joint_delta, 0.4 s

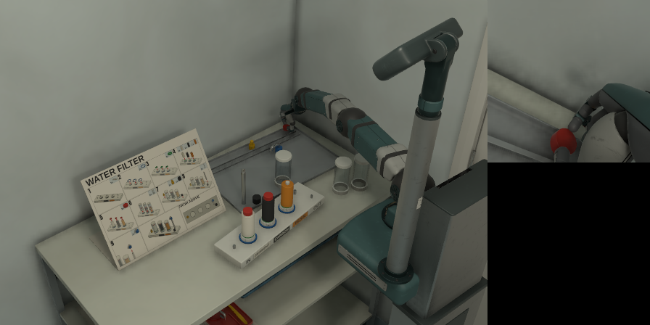R joints 16 84 29 29 0, 837 -202 27, 3 0 -100, 96 -27 3, 14, tips 18 26 107, 17 66 108, 6 44 65. Torso joints 691. Base. Camera -696 1084 1378, 65 -46 -61, -58 -81 -1

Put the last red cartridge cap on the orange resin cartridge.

R499449571480499486t500504499i500496499m500500500
